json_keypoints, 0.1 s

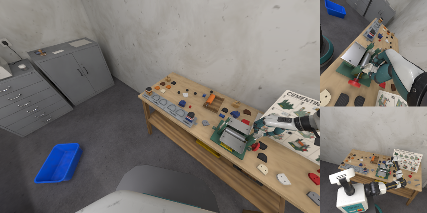R 433 -456 169, 1 2 -100, 51 86 3, 17, tips 15 30 124, 22 62 125, 4 62 126, -13 56 122, -28 58 109. Base. Camera 75 9 687, 64 13 -76, 19 -98 -1
{"arm": {"points": [431.2, -458.2, 288.6, 423.5, -471.5, 168.2, 442.1, -439.7, 169.1], "thumb": [15.4, 30.3, 123.7], "index": [21.6, 62.2, 125.2], "middle": [4.1, 62.0, 125.6], "ring": [-12.7, 55.5, 121.5], "little": [-27.8, 58.1, 109.3]}, "base": [0.0, 0.0, 0.000]}

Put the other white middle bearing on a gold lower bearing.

{"arm": {"points": [430.7, -458.4, 281.9, 426.7, -465.4, 161.7, 437.9, -446.4, 162.2], "thumb": [17.6, 51.2, 116.3], "index": [20.2, 49.7, 121.3], "middle": [4.7, 52.7, 122.0], "ring": [-12.7, 55.5, 121.6], "little": [-27.7, 58.0, 109.3]}}
